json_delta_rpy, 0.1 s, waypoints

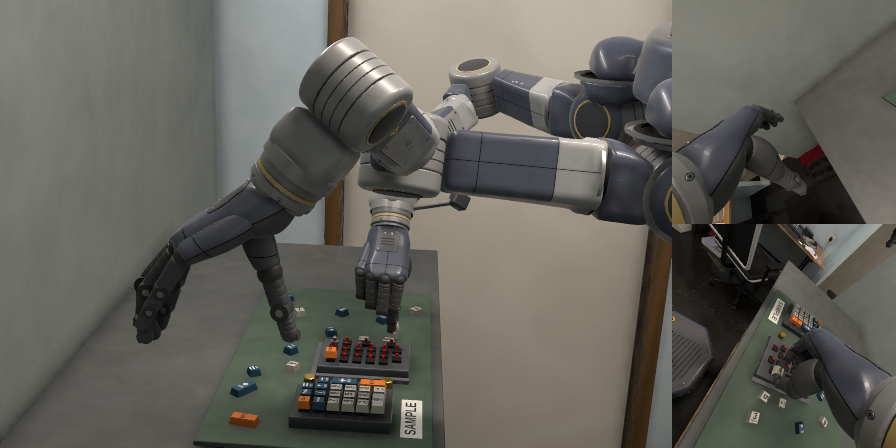R 399 -66 67, 0 -1 -100, 6 100 -1, 4, tips 15 33 124, 15 60 126, 7 44 72, -10 40 64, -21 39 58. L 522 481 288, 0 0 -100, -100 0 0, 96, tips 15 12 123, 21 -106 124, 4 -106 125, -13 -107 122, -28 -104 102. Base. Camera 344 1189 607, 11 -95 -30, -99 -12 2

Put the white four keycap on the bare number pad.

{"right": {"position": {"x": 5.7, "y": 12.9, "z": -0.1}, "rotation": {"roll": 0.3, "pitch": -0.4, "yaw": -16.7}, "grip": 0.01, "thumb": {"thumb_x": 0.0, "thumb_y": 1.8, "thumb_z": -0.5}, "index": {"index_x": -0.1, "index_y": -2.3, "index_z": -1.2}, "middle": {"middle_x": -0.1, "middle_y": -0.1, "middle_z": 0.7}, "ring": {"ring_x": -0.1, "ring_y": 0.1, "ring_z": 0.5}, "little": {"little_x": 0.2, "little_y": 0.0, "little_z": -0.1}}, "left": {"position": {"x": -0.1, "y": 1.0, "z": -0.7}, "rotation": {"roll": 0.0, "pitch": -0.1, "yaw": 0.0}}, "base": {"forward": -0.2, "left": 0.0, "turn_left": 0.0}}
